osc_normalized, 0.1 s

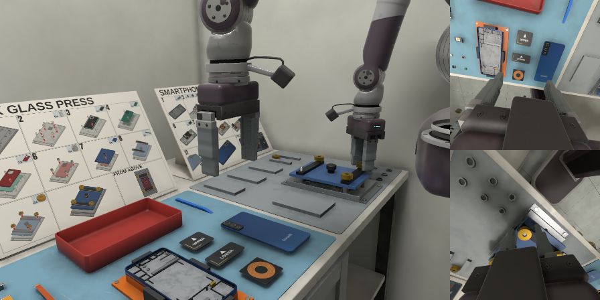R 317 -158 60, 1 0 -100, -79 62 -1, 40. L 369 308 175, 1 0 -100, 2 -100 0, 88. Base. Camera 38 686 322, 65 -72 -25, -75 -66 -4

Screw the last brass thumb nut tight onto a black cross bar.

[0.039, -0.009, 0.054, -0.003, 0.003, 0.070, 0.14, 0.000, 0.000, 0.000, 0.000, 0.000, 0.000, -0.88, 0.000, 0.000, 0.000]
